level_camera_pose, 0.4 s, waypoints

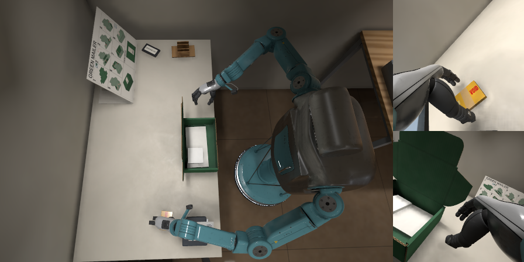R 62 1090 518, -18 92 -35, -98 -21 -4, 52, tips 15 13 124, 21 80 125, 4 80 125. L -113 1181 -47, -2 100 0, 100 2 -8, 82, tips 15 2 124, 21 -95 126, 4 -95 125. Base. Camera 1218, 3 95 32, 100 -3 0
R516773380482592465402479496052t500500500i500500500m500500500 L472795238498600500600502492082t500500500i500500500m500500500 B500500500

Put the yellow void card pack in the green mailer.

R516773379482592465402479496052 L472801238498600500600502493082m500499501
